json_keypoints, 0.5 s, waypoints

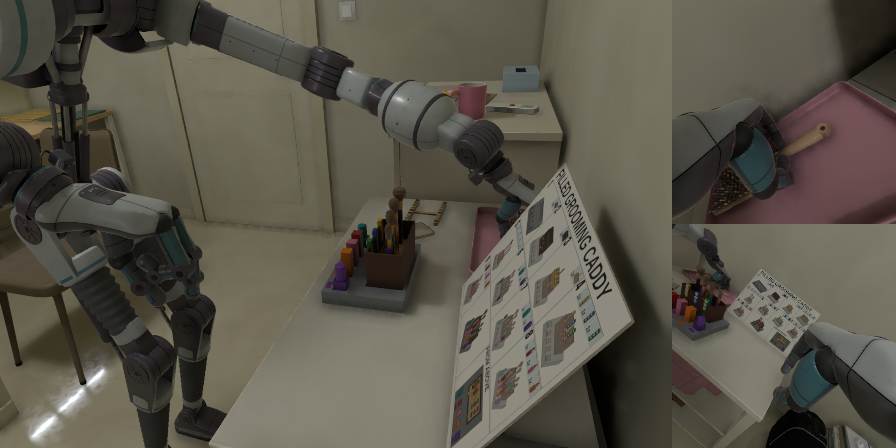R 491 -402 213, 22 5 -97, 95 20 22, 13, tips 21 34 153, 23 82 155, 9 55 93. L 952 189 8, 0 2 -100, -100 1 0, 4, tips 25 -40 132, 27 -74 135, 9 -56 78. Base. Camera 864 -794 528, -31 84 -44, 95 31 -7
{"right": {"points": [464.7, -407.7, 330.1, 475.0, -405.5, 209.4, 506.9, -398.6, 216.8], "thumb": [21.4, 34.3, 152.8], "index": [23.1, 81.6, 154.9], "middle": [8.5, 54.7, 92.7]}, "left": {"points": [951.3, 187.1, 128.0, 939.5, 189.3, 8.0, 963.9, 189.1, 8.1], "thumb": [24.6, -39.9, 132.4], "index": [27.0, -73.5, 134.9], "middle": [8.7, -55.9, 78.4]}, "base": [0.0, 0.0, 0.000]}

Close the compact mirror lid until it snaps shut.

{"right": {"points": [464.8, -407.6, 330.2, 475.3, -405.4, 209.5, 506.8, -398.6, 216.9], "thumb": [21.5, 34.1, 152.8], "index": [22.6, 80.7, 154.7], "middle": [8.9, 54.1, 92.3]}, "left": {"points": [951.8, 187.7, 160.3, 935.2, 189.9, 40.2, 969.1, 189.6, 40.3], "thumb": [24.5, -33.7, 132.6], "index": [25.8, -82.0, 134.9], "middle": [8.7, -54.5, 91.3]}, "base": [0.1, 0.2, 0.000]}
